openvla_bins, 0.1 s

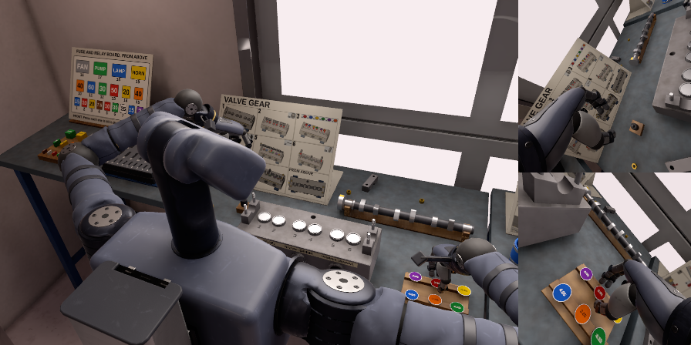R 435 261 1027, 9 81 58, 8 -59 81, 33, tips 15 23 124, 24 71 126, 6 71 125, -10 40 66, -21 39 60. L -69 -47 1236, 8 81 58, -90 31 -31, 40, tips 14 -19 124, 24 -75 125, 6 -74 125, -10 -40 66, -21 -39 60. Base. Camera 874, -8 -81 -58

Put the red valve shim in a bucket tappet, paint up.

128 129 129 128 128 128 66 128 129 128 128 127 128 128 128 128 128 128 128 128 128 128 128 128 128 128 128 128 107 128 128 128 128 128 128 128 128 128 128 128 128 128 128 128 128 128 128
